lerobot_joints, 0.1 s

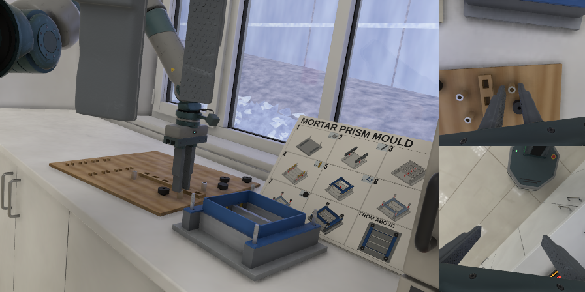R joints 116 38 -85 111 -63 101 -103, 496 -164 347, 0 0 -100, 0 100 0, 128. L joints 7 119 -48 126 -85 41 -1, 298 584 46, 1 0 -100, -34 -94 0, 27. Torso joints 741. Base. Camera 575 -384 361, -19 96 -19, 97 21 13
{"right_j1.pos": 116.1, "right_j2.pos": 37.9, "right_j3.pos": -85.1, "right_j4.pos": 111.2, "right_j5.pos": -62.8, "right_j6.pos": 101.4, "right_j7.pos": -103.0, "right_grip.pos": 100, "left_j1.pos": 6.7, "left_j2.pos": 119.4, "left_j3.pos": -48.4, "left_j4.pos": 125.9, "left_j5.pos": -85.3, "left_j6.pos": 41.2, "left_j7.pos": -0.8, "left_grip.pos": 21, "t1.pos": 740.8, "forward.pos": 0.0, "left.pos": 0.0, "turn_left.pos": 0.0}

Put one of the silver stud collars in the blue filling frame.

{"right_j1.pos": 116.1, "right_j2.pos": 37.9, "right_j3.pos": -85.1, "right_j4.pos": 111.2, "right_j5.pos": -62.8, "right_j6.pos": 101.4, "right_j7.pos": -103.0, "right_grip.pos": 100, "left_j1.pos": 5.8, "left_j2.pos": 117.9, "left_j3.pos": -48.7, "left_j4.pos": 125.5, "left_j5.pos": -87.7, "left_j6.pos": 40.6, "left_j7.pos": 0.8, "left_grip.pos": 21, "t1.pos": 740.8, "forward.pos": 0.0, "left.pos": 0.0, "turn_left.pos": 0.0}
